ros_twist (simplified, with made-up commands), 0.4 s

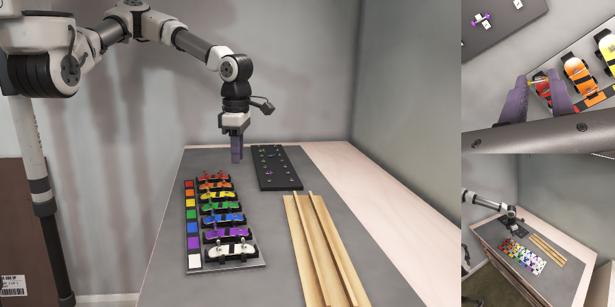R 636 83 87, 0 0 -100, -40 -92 0, 24. Base. Camera 500 -749 375, 13 94 -31, 99 -15 -2

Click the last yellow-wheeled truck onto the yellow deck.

twist: {linear: {x: -0.086, y: -0.199, z: -0.030}, angular: {x: 0.00, y: -0.01, z: 0.76}}
gripper: {position: 0.000}
cmd_vel: {linear: {x: 0.000, y: 0.000}, angular: {z: 0.000}}
